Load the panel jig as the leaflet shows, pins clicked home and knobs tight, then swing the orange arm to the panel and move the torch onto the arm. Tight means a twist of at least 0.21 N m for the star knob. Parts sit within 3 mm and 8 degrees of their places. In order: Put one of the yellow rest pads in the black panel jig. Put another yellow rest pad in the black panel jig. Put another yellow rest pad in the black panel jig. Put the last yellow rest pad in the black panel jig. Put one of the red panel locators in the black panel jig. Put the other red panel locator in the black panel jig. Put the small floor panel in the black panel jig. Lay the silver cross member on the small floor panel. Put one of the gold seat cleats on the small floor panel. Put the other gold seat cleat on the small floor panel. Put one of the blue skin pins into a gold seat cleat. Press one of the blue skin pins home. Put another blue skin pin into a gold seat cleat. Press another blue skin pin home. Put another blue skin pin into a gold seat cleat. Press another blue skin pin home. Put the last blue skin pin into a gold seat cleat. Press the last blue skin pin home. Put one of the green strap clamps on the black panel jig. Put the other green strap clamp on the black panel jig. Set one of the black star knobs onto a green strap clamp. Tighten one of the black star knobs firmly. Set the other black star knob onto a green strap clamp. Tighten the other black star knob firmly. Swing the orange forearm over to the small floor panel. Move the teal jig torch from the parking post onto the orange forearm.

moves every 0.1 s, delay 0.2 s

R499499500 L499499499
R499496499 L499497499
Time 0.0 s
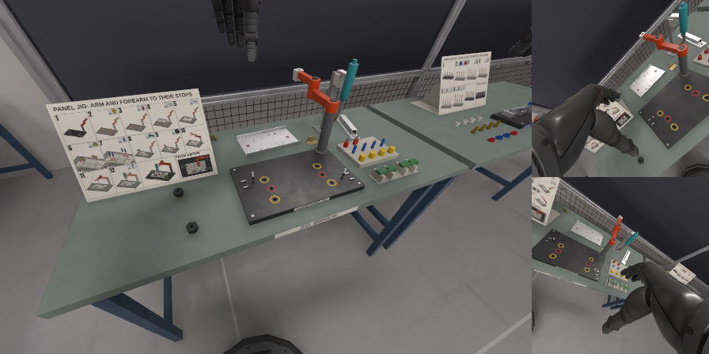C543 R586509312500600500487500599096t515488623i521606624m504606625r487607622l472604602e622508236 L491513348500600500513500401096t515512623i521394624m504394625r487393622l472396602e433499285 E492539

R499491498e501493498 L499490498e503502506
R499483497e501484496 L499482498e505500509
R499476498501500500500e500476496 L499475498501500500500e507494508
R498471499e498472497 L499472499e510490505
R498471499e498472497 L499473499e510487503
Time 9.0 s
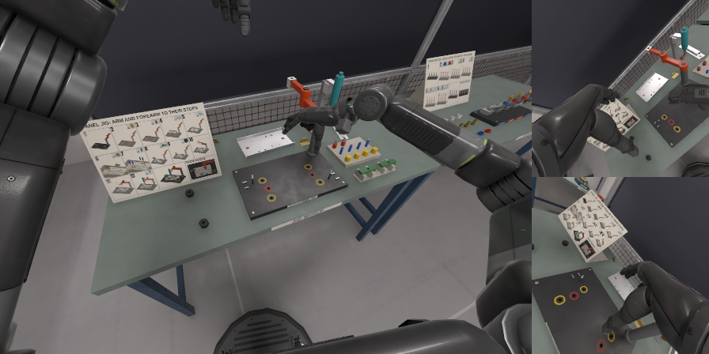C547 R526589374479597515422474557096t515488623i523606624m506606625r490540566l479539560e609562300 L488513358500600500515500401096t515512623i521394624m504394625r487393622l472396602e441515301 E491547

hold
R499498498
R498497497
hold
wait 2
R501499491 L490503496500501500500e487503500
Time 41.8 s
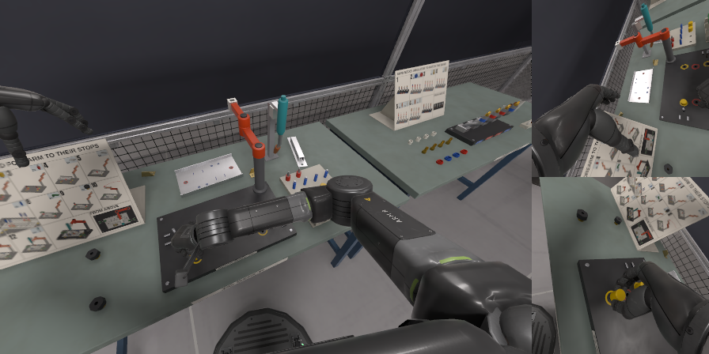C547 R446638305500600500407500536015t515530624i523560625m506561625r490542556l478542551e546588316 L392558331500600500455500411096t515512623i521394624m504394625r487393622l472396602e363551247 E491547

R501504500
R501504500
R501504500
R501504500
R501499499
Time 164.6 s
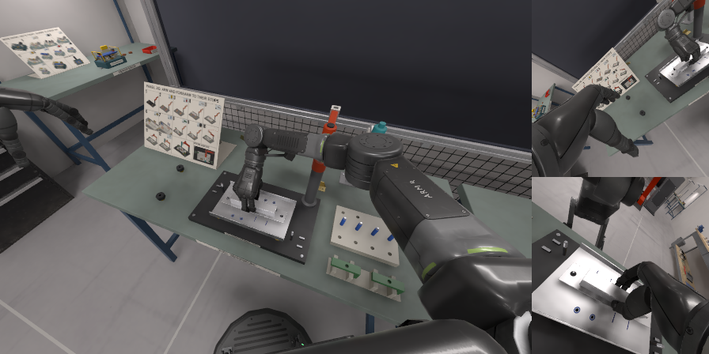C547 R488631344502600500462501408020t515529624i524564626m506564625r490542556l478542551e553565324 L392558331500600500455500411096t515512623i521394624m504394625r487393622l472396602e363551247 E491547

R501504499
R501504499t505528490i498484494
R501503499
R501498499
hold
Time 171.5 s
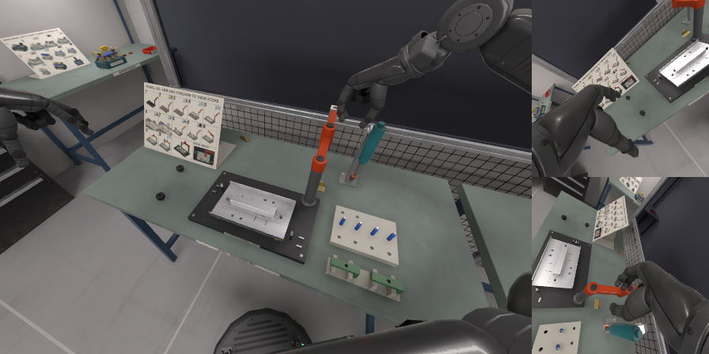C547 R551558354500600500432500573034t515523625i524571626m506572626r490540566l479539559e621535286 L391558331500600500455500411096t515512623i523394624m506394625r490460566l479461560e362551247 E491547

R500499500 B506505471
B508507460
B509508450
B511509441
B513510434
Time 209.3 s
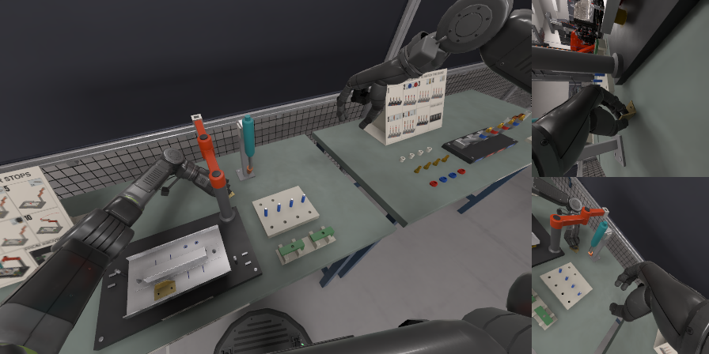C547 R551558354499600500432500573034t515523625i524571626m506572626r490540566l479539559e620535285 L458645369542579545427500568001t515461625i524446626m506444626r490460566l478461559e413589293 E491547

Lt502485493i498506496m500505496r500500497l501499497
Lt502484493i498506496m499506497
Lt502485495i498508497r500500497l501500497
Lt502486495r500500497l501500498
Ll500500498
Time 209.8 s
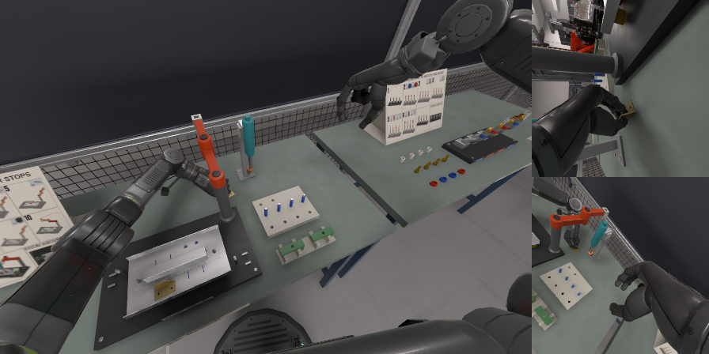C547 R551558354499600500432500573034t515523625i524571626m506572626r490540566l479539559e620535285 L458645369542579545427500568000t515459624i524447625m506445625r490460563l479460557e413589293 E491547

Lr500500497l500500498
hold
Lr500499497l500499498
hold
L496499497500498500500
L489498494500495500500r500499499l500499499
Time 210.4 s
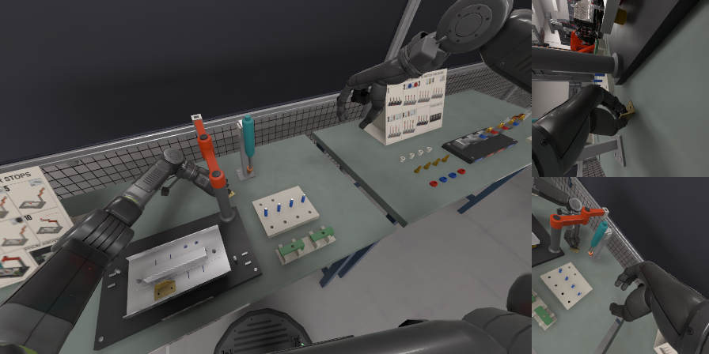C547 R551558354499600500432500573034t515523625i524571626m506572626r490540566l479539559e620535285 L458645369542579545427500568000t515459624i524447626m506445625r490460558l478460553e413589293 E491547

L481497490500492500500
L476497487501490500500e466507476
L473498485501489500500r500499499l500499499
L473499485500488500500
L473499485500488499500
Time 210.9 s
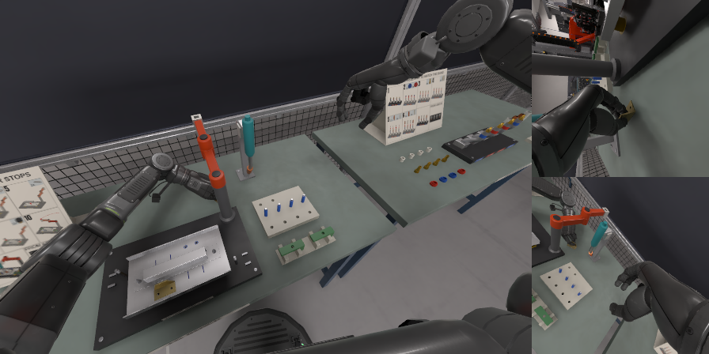C547 R550558354499600500432500573034t515523625i524571626m506572626r490540566l479539559e620535285 L450645366536579550419499559000t515459624i524447626m506445625r490459557l478459552e404592286 E491547

L473499486500488499500
L473499486500488499500
L473499486500488500500
L472499485500489500500
L474499486500489500500
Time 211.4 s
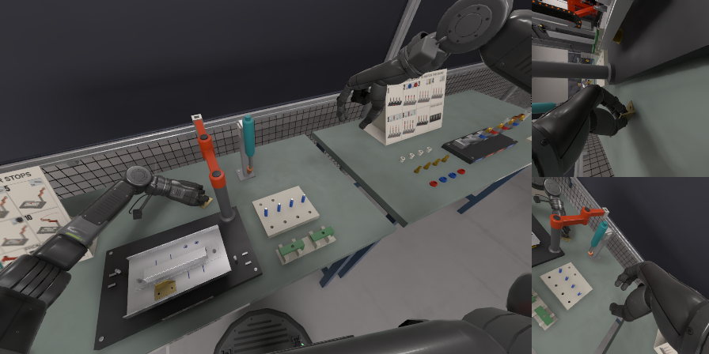C547 R551558354499600500432500573034t515523625i524571626m506572626r490540566l479539559e621535285 L436644360525579556409500540000t515459624i524447626m506445625r490458556l478458551e389594272 E491547

L477499488500490500500
L482499490500492500500e486495482
L488499493500494500500
L494501496
L498502499t501493498i499504498m500503499
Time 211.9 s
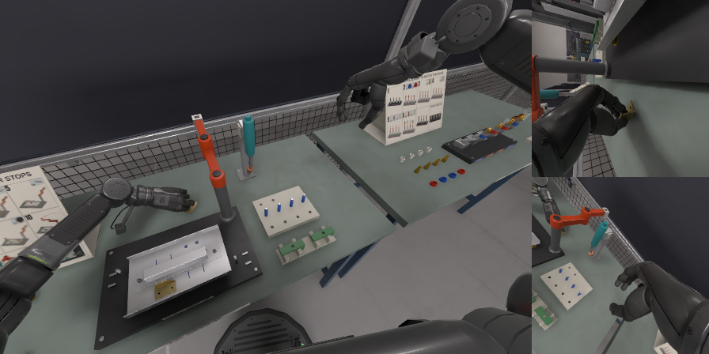C547 R551558354500600500432500573034t515523625i524571626m506572626r490540566l479539559e621535286 L424644354515579560403500524000t515459624i524447626m506445625r490458556l478458551e380593261 E491547

L500501500t499500500i500501500m500501500
Lt500501500i500499500m500499500
Lt500501500i500498500m500498500
Lt500501500i500498500m500497500
Lt500502500i500497500m500497500
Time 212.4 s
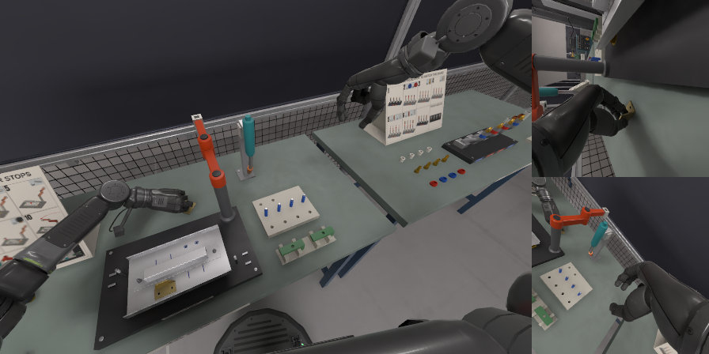C547 R551558354500600500432500573034t515523625i524571626m506572626r490540566l479539559e621535286 L423645354514579560403500523001t514461625i524445626m506444625r490458556l478458551e379593259 E491547

Lt500508500i500491500m500492500r500500503l501502502
Lt501514499i500487499m500487500r500501504l500501502
Lt501512500m500490501r500503505l500501504
Li500494500m501495500r500501506l500501503
Ll501502504
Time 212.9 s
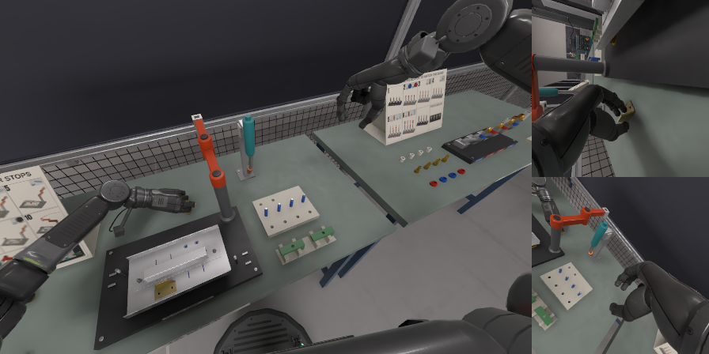C547 R551558354500600500432500573034t515523625i524571626m506572626r490540566l479539559e621535286 L423645354514579560403500523023t515471624i524434625m506433625r490459559l478459553e379593259 E491547

Lr500499503l501502503
Lr500500502l501501504
Ll500500502
hold
Ll500500501
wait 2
L500497499
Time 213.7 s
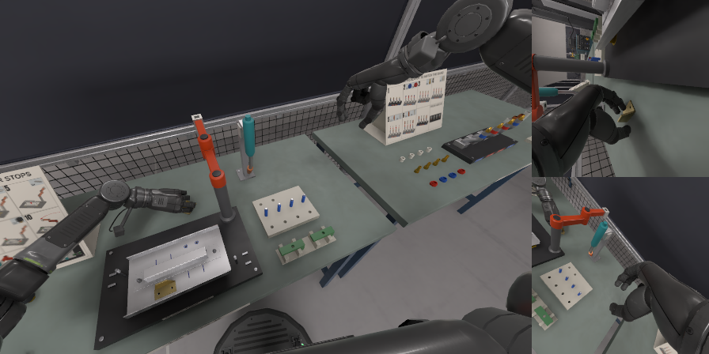C547 R551558354500600500432500573034t515523625i524571626m506572626r490540566l479539559e621535286 L423645354514579560403500523031t515476625i524431626m507431625r490460566l479461560e379593259 E491547

L500494499
L500485499
L500478499t500496500i500504500m500502500
L500473500494501499500t500494500i500506500m500504500
L500474502486502499500t500494500i500506500m500504501
L500480505475503501500t500496500m500505501
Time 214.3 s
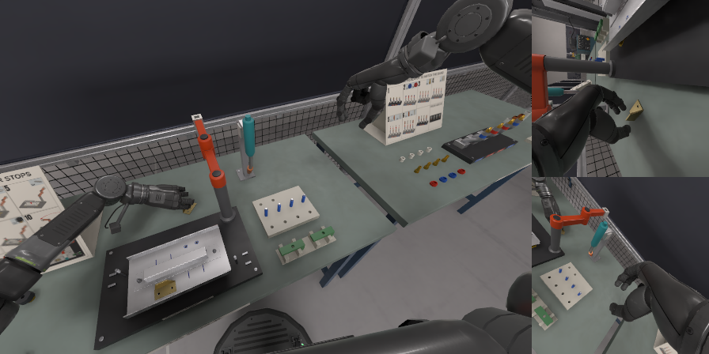C547 R551558354500600500432500573034t515523625i524571626m506572626r490540566l479539559e621535286 L424639354514579559403500523027t515474625i524433626m507432625r490460566l479461560e378591259 E491547

L501488506467503505500t500497499i500502499m500501499
L502491507465503510500t500492498i499504499m500504498r500500499l500499498
L503494506467504514500t500499500i500501500m500501500r500500501l500499500
L503501503478503511500t500502501i500499501r500500501
L502508500490501506500l500500501
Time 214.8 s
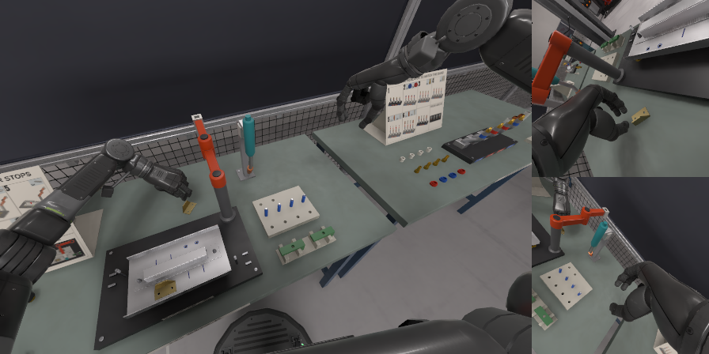C547 R551558354500600500432500573034t515523625i524571626m506572626r490540566l479539559e621535285 L424632355508599515404504526012t515466623i523439625m507437624r490460565l478461559e387582279 E491547

L499509498t500502500i500499500
L499503498
hold
L499500499
hold
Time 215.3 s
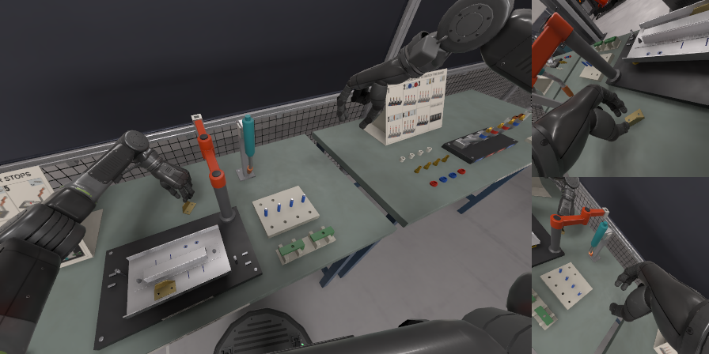C547 R551558354500600500432500573034t515523625i524571626m506572626r490540566l479539559e621535285 L424635355500600501404500528016t515469624i524438625m507437626r490460566l478461560e397579289 E491547

hold
hold
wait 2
L500506499
L500512499499501500500
L500517498
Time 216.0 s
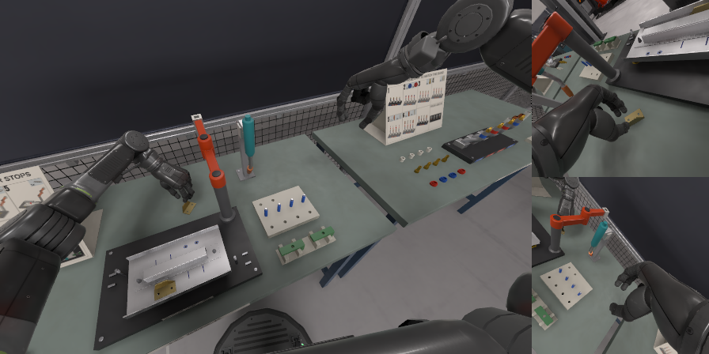C547 R551558354500600500432500573034t515523625i524571626m506572626r490540566l479539559e621535285 L424635355500600501404500528017t515469624i524438625m507437626r490460566l478461560e397579289 E491547

L500516499
L500513499
L500508499
L500504499
L500501499
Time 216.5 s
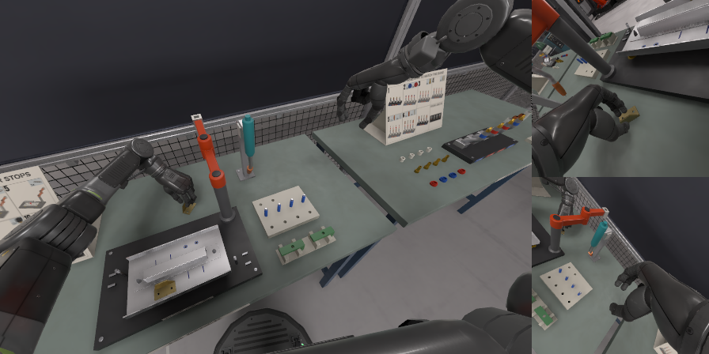C547 R551558354500600500432500573034t515523625i524571626m506572626r490540566l479539559e620535285 L424642354500600499404500528017t515469624i524438625m507437626r490460566l478461560e400581291 E491547

hold
L499499499t500498500i500503500m500503500
Lt500496500i500505500m500506500
Lt500496500i500505500
Lt500496500i500505500m500506500
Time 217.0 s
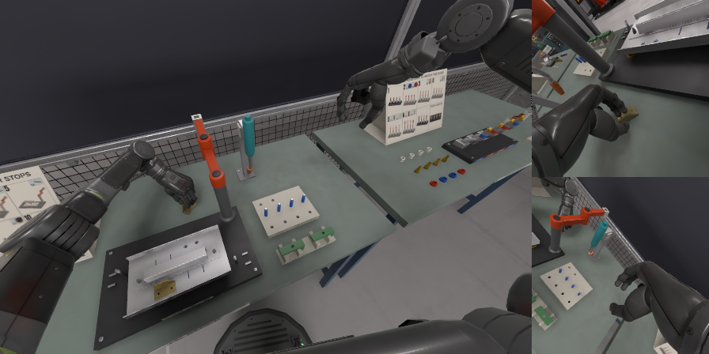C547 R551558354499600500432500573034t515523625i524571626m506572626r490540566l479539559e620535285 L424644355500600500404500528014t515468624i524439626m507439626r490460566l478461560e401581291 E491547

Lt500496500i500505500m500506500
Lt500496500i500506500m500506500
Lt500496500
Lt500498499i500502499m499502499
Lt501491497i499504498m499504497r500500498l501500498
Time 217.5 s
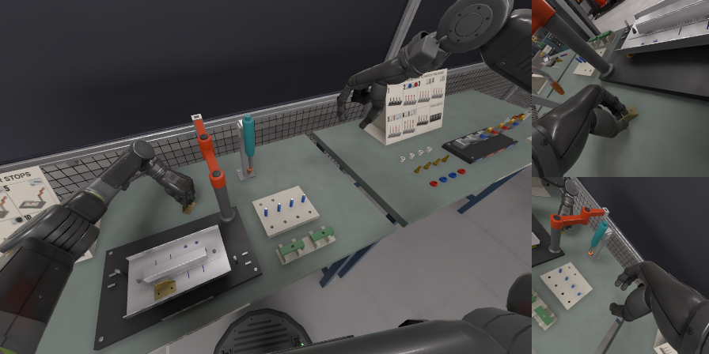C547 R551558354499600500432500573034t515523625i524571626m506572626r490540566l479539559e620535285 L424644355500600500404500528001t515463625i524447626m507447626r490460566l478461560e401581291 E491547

Lt501485494i498506497m499507496r500500497
Lt502483494i498507497m499508496l501500497
Li498508497r500500497
Lm500508496r500500497l500500498
Ll500500498
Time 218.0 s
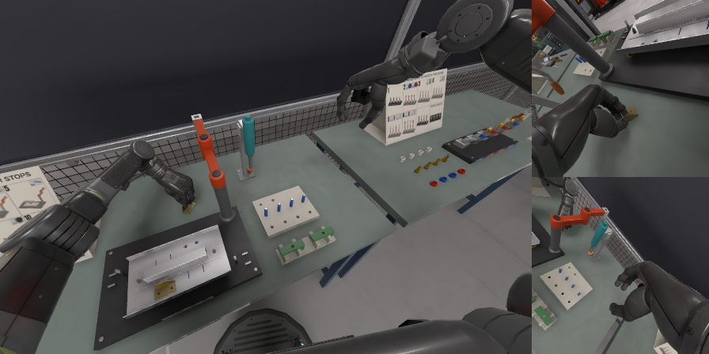C547 R551558354499600500432500573034t515523625i524571626m506572626r490540566l479539559e621535285 L424644355500600500404500528000t515461624i524448625m506448625r490460564l479461557e401581291 E491547

Lr500500497l500500498
hold
L500498499t501484494r500500497l500499498
L500495499
L499489499e495494498
L499482498r499499498l500499498e491491498
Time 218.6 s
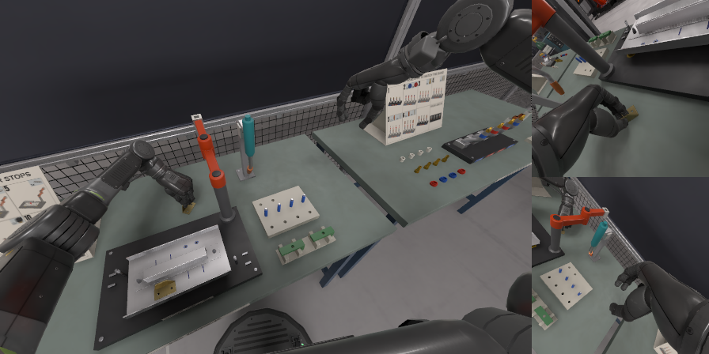C547 R551558354499600500432500573034t515523625i524571626m506572626r490540566l479539559e620535285 L424644355500600500404500528000t516461624i524448625m507448625r491460559l479460554e401581291 E491547

L500474493
L502467484
L503464475r500498499l500499499
L503466470500500500500
L503471471
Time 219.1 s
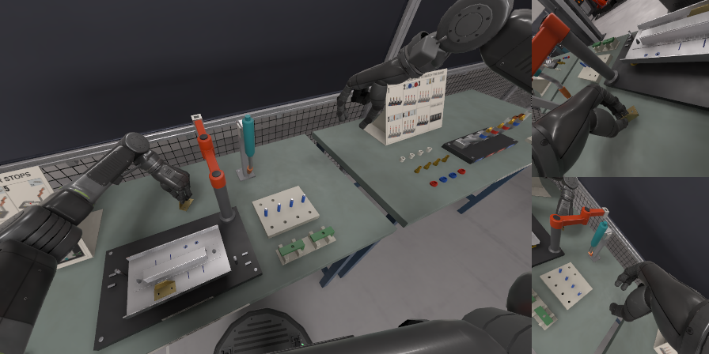C547 R551558354499600500432500573034t515523625i524571626m506572626r490540566l479539559e620535285 L424634352500600500404500528000t515461624i524448625m507448625r490459557l478459551e394578287 E491547

L503476477
L503485485
L502492492
hold
hold
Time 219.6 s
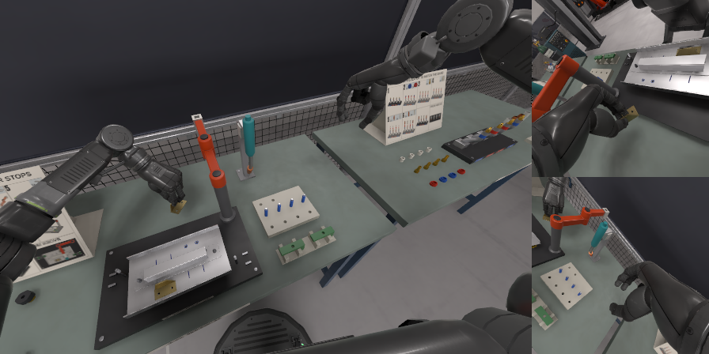C547 R551558354499600500432500573034t515523625i524571626m506572626r490540566l479539559e621535286 L426621340500600500404499528000t515461624i524448625m507448625r490458556l478458551e383576278 E491547

hold
hold
B493505500
B481513499
B468521499
B459526498
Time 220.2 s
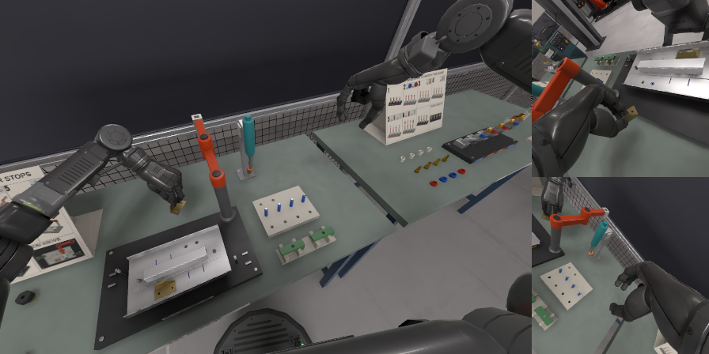C547 R550559354499600500432500573034t515523625i524571626m506572626r490540566l479539559e620535284 L426620339500600499404500528000t515461624i524448625m507448625r490458556l478458551e382576276 E491547

B453530498
B454530498
B458528499
B467522499
B478514499
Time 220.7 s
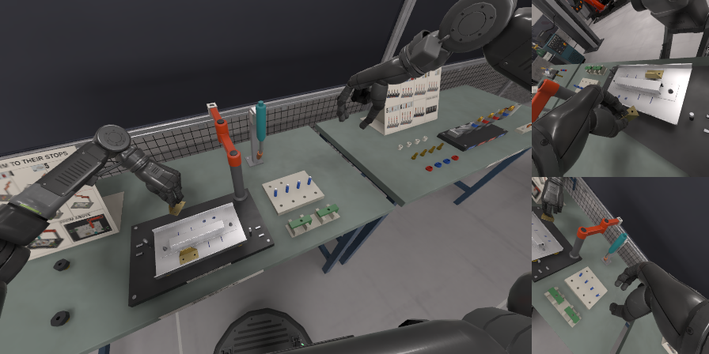C547 R551557354500600501431499573034t515523625i524571626m506572626r490540566l479539559e621535286 L426620340500600500404500528000t515461624i524448625m507448625r490458556l478458551e382576278 E491547

hold
hold
hold
L500500501
hold
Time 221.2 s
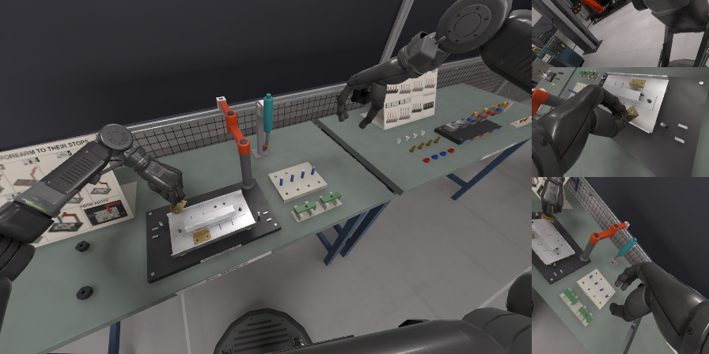C547 R551558355500600500432500573034t515523625i524571626m506572626r490540566l479539559e621535287 L427620341500600500404500528000t515461624i524448625m507448625r490458556l478458551e383577279 E491547

hold
hold
hold
hold
hold
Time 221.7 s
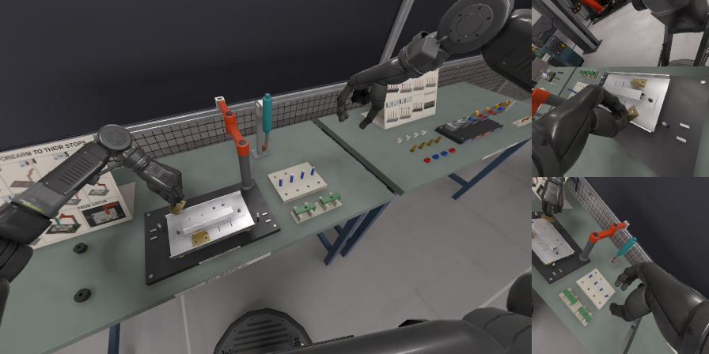C547 R551558354500600500432500573034t515523625i524571626m506572626r490540566l479539559e621535286 L426620340500600500404500528000t515461624i524448625m507448625r490458556l478458551e383576278 E491547

L501499499500498500500
L507499499500486500500
L513499500501472499500
L517499501501465499500
L517499502501463499500
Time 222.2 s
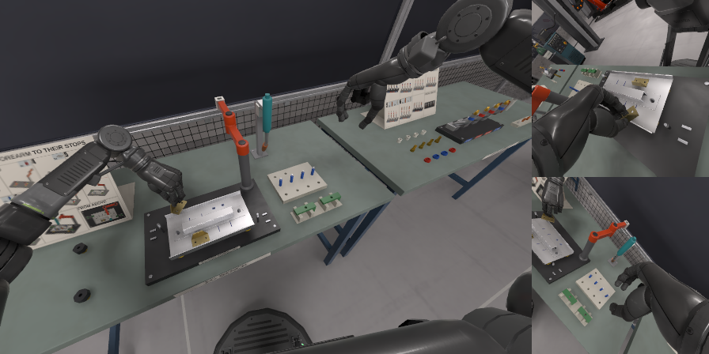C547 R551558354500600500432500573034t515523625i524571626m506572626r490540566l479539559e620535285 L427620340500600500402500521000t515461624i524448625m507448625r490458556l478458551e382577276 E491547

L518499502501463499500
L518500502501463499500
L518500502501463499500
L518499502501463500500
L518499501501463500500
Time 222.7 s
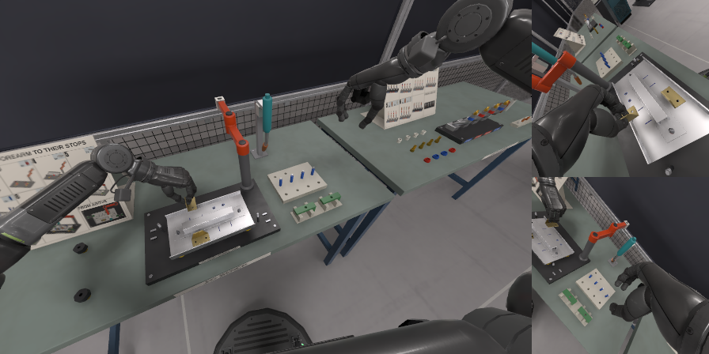C547 R551558354500600500432500573034t515523625i524571626m506572626r490540566l479539559e621535286 L436621341500600501409501459000t515461624i524448625m507448625r490458556l478458551e376579266 E491547

L519499501501464499500
L519500502501464499500
L518499502501463500500e517513516
L518499503501462501500
L518498503502462501500
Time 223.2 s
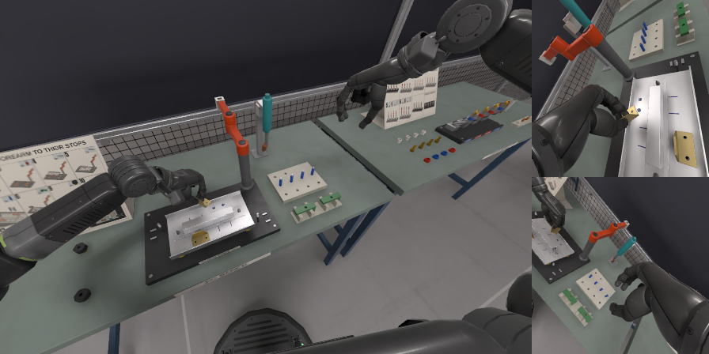C547 R551558354500600500432500573034t515523625i524571626m506572626r490540566l479539559e620535286 L446621343500600502451502413000t515461624i524448625m507448625r490458556l478458551e377583266 E491547

L516500502501463501500
L515501501501464501500
L514505501500468501500
L513509501500474501500
L508513501500485501500e520508510
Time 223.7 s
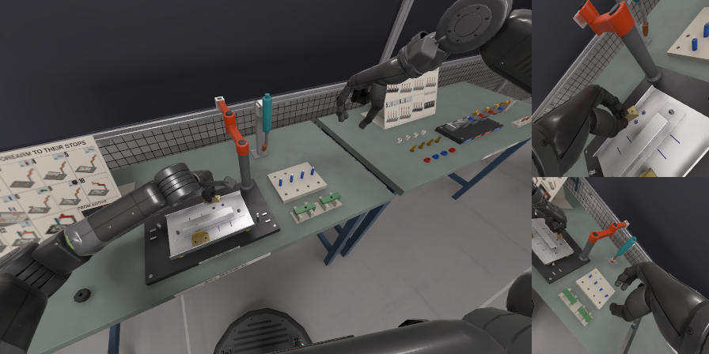C547 R551558354500600500432500573034t515523625i524571626m506572626r490540566l479539559e620535286 L454621344498600503514504401000t515461624i524448625m507448625r490458556l478458551e392591278 E491547

L503515500
L499511499
hold
hold
hold
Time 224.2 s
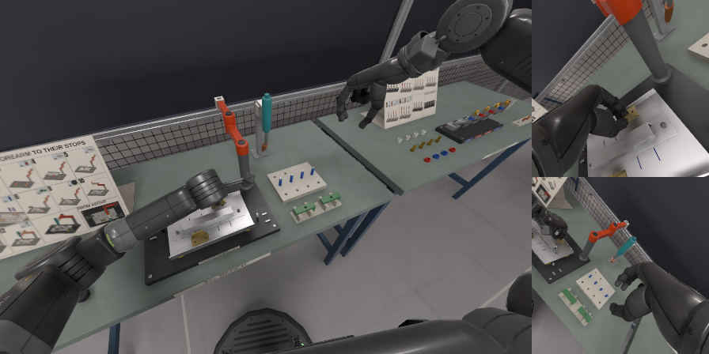C547 R550558354499600500432500573034t515523625i524571626m506572626r490540566l479539559e620535285 L458627345496600503537504407000t515461624i524448625m507448625r490458556l478458551e401596282 E491547

L500499499
hold
hold
hold
L498499498
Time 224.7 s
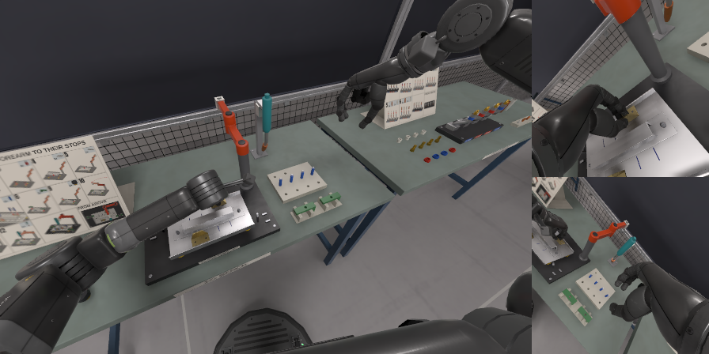C547 R550558354499600500432500573034t515523625i524571626m506572626r490540566l479539559e620535285 L458627345496600503537504407000t515461624i524448625m507448625r490458556l478458551e401596282 E491547

L497500498501499500500
L497502498
L498504498
L499504498
L499505499
L499505499
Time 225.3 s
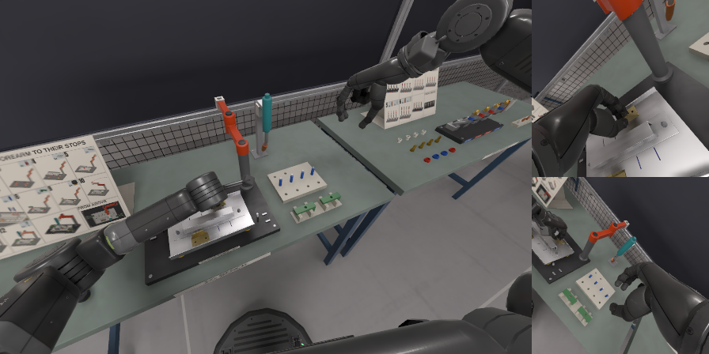C547 R550558354499600500432500573034t515523625i524571626m506572626r490540566l479539559e620535286 L457628344496600504538505408000t515461624i524448625m507448625r490458556l478458551e401597281 E491547

L499504499
L499504499
L499504499
L499505499
L499504499
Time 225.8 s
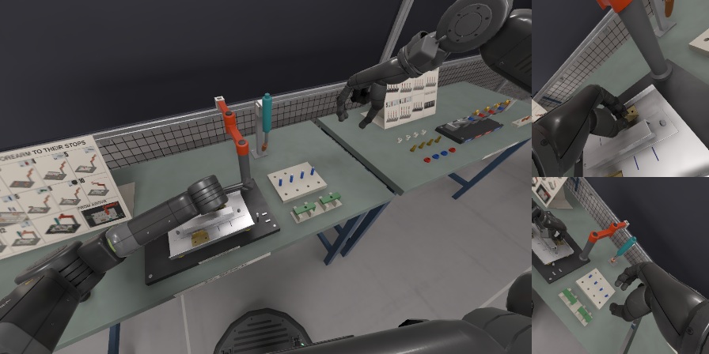C547 R550558354499600500432500573034t515523625i524571626m506572626r490540566l479539559e620535286 L457631344496600504538505408000t515461624i524448625m507448625r490458556l478458551e401598280 E491547

L499503499
L499499499t502483493i498507497
hold
hold
hold
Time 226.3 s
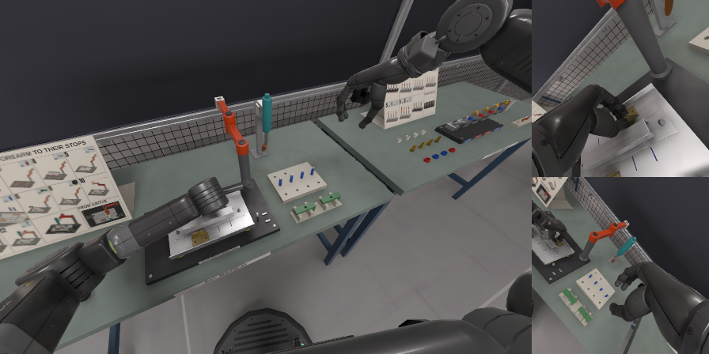C547 R550558354499600500432500573034t515523625i524571626m506572626r490540566l479539559e620535286 L457632345496600504538505408000t515461624i524448625m507448625r490458556l478458551e401598280 E491547

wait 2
Lt501491497i499504498m499505498
Lt500499500i500501500m500501500
Lt500501500i500499500m500499500
Lt500501500i500499500m500498500
Lt500502500i500498500m500498500
Lt500502500i500497500m500497500
Lt500505500i500494500m500493500r500502502l500501501
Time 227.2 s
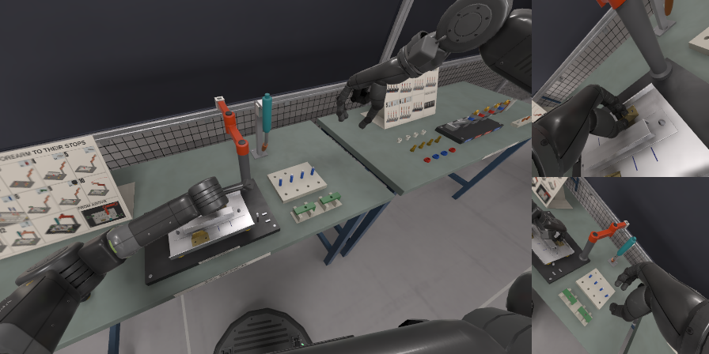C547 R550558354499600500432500573034t515523625i524571626m506572626r490540566l479539559e620535286 L457632345496600504538505408002t516463624i524446626m507447626r490458556l478458551e401598280 E491547

Lt500503500r500502506l501502505
Lm499496499r500500505l500502504
Lr500500503l501502505
R497502500t500506500i500494500m500494500 L499498499r500500502l500501504
R492510502500502500500 L499496499r500500502l501501504
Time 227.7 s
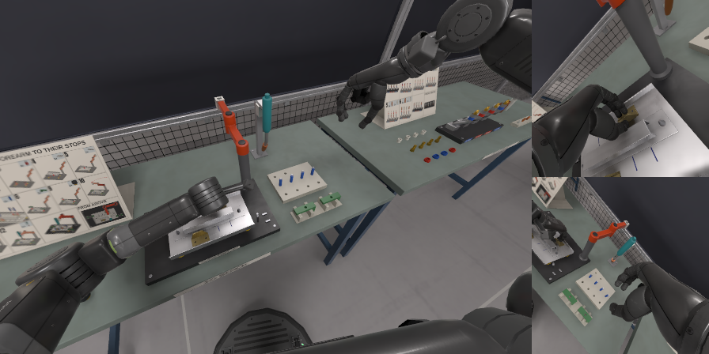C547 R550558354499600500432500573034t515523625i524571626m506572626r490540566l479539559e620535285 L457632344496600504538505408011t515466624i524440626m507440626r490459561l478460555e401598280 E491547

R486521506501504500500t500502499i499498499m500499499 L498490500t499502501r500500502l500500502
R481531510501505501500t501508498i499495498m500496498r500500499l500500499 L498483500t499501501r500500502
R477539512501506501500t500501500i500499500m500498500r500501500l501500500 L496474499r500500502l500500501
R474543513502506501500r500500501 L493466498t500499500r500500502
R473545514502507501500m500500501r500500501l500500501e488507518 L484461496500503500500
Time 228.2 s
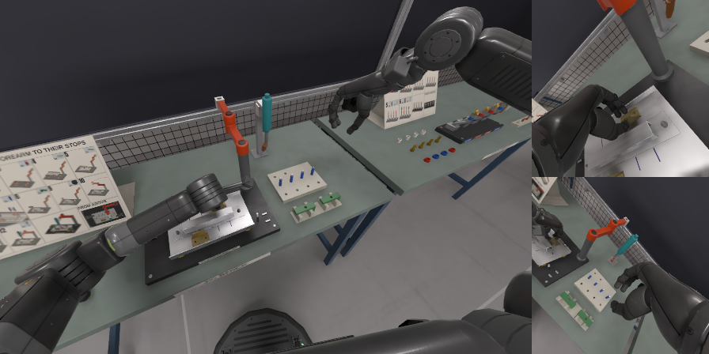C547 R546566357499600500435499576023t515528624i523566625m506567625r490540566l479539559e619536288 L457629345496600504538505408013t515468625i524440626m506439625r490459564l478461559e401597281 E491547

R472546515502507501500e485506520 L475463494499509499500r500501501
R472545515502507501500 L468466492499513499500
R472547514502507501500 L463465491499515499500e461475480
R473545514503507501500 L462463490499515499500
R474546515503508501500 L461462491499515499500
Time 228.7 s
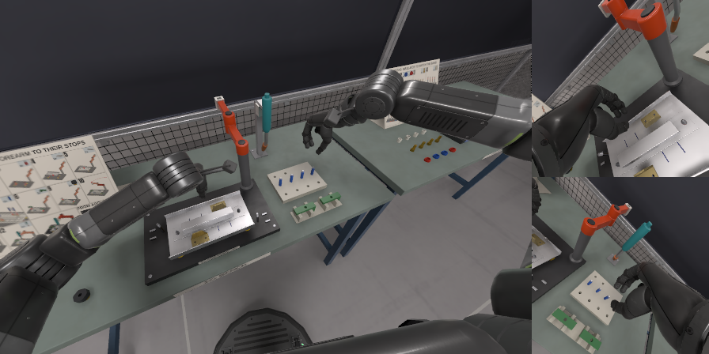C547 R533590365498600503444497583022t515529625i524565626m506565625r490540566l479539560e612540298 L448611343497600503528504404013t515467625i524440626m506439625r490460566l478461560e391589279 E491547

R474546515502508501500 L462464491499514499500
R475545515502507501500 L461462491500514499500
R477540514502506501500 L461463491500515499500
R481534511502506501500e476518515 L461463491499515500500
R487528508502505500500e480516511 L461463490499514500500
